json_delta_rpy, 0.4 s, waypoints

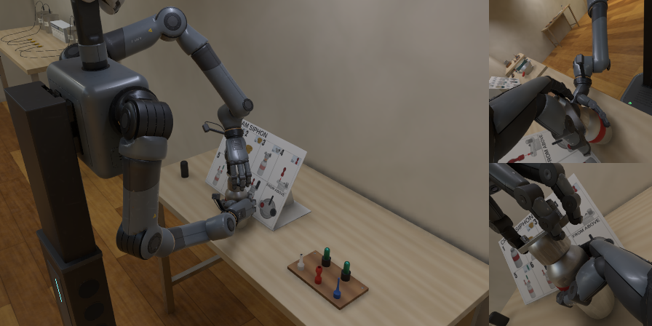R 455 -22 91, 32 90 -29, 94 -34 -1, 63, tips 16 6 123, 27 85 124, 6 86 124, -16 90 120. L 443 -38 190, 0 0 -100, 39 92 0, 93, tips 18 14 122, 27 -86 125, 6 -104 125, -17 -92 121. Base. Camera -368 -1128 1010, 54 69 -49, 78 -62 -1

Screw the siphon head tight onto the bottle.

{"right": {"position": {"x": 0.2, "y": 1.1, "z": -0.7}, "rotation": {"roll": -0.5, "pitch": -0.3, "yaw": 0.6}, "grip": 0.50, "thumb": {"thumb_x": -0.4, "thumb_y": 26.8, "thumb_z": -1.9}, "index": {"index_x": 1.0, "index_y": -15.7, "index_z": 0.1}, "middle": {"middle_x": -1.0, "middle_y": -8.3, "middle_z": -0.9}, "ring": {"ring_x": -1.0, "ring_y": -8.2, "ring_z": 0.1}}, "left": {"position": {"x": 0.0, "y": -4.0, "z": 34.8}, "rotation": {"roll": -0.3, "pitch": 0.2, "yaw": -0.5}, "grip": 1.00, "thumb": {"thumb_x": -2.0, "thumb_y": 6.6, "thumb_z": -4.2}, "index": {"index_x": 1.7, "index_y": -19.9, "index_z": -3.0}, "middle": {"middle_x": 0.0, "middle_y": -12.9, "middle_z": -6.0}, "ring": {"ring_x": -1.7, "ring_y": -18.6, "ring_z": -2.0}}, "base": {"forward": 0.1, "left": 0.0, "turn_left": 0.0}}
